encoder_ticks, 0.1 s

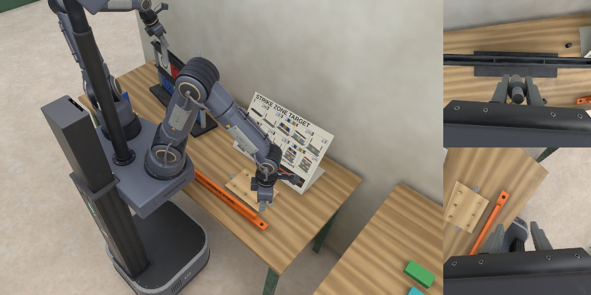R joints 55 5 -14 114 -8 42 -12, 171 -527 270, 0 1 -100, -78 -62 0, 46. L joints 55 9 51 102 -24 53 -12, 465 314 415, 34 -9 -94, -24 -97 1, 27. Torso joints 587. Base. Camera -383 -868 1227, 49 47 -73, 69 -73 -1
2676,2108,1887,3349,1952,2531,1910,46,2670,2151,2623,3208,1780,2646,1911,27,587,0,0,2048

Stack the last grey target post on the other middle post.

2676,2106,1887,3349,1951,2533,1911,46,2696,2213,2629,3088,1740,2714,1905,18,586,0,0,2048
